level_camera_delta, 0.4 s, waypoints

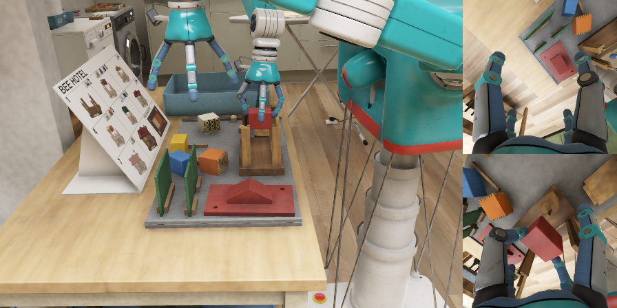R 55 383 995, -11 98 -16, 99 11 -3, 53, tips 0 -33 123, 75 0 122, 0 33 123, -75 0 122. L -78 218 727, 0 100 0, -9 0 100, 126, tips 0 73 123, 73 0 123, 0 -73 123, -73 0 123. Base. Camera 515, -2 45 89, 100 4 0

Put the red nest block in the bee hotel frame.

R500510500500500500485t500517494i500500500m500475491r500500500 L501500500500500500500 B501500500
